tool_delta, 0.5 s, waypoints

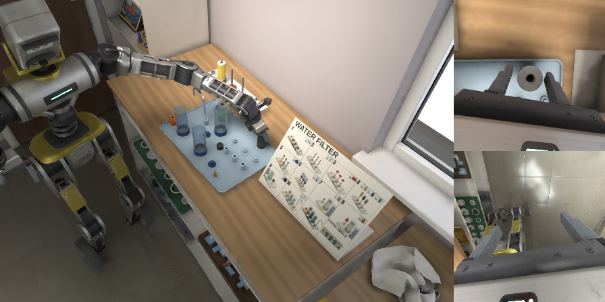R -608 813 582, 0 100 0, -67 0 -74, 110. L 154 1026 1024, 39 90 18, 42 0 -91, 59. Base. Camera 1111, 0 74 67, 100 0 0

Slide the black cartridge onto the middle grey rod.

L496501507500499501470 B500500500
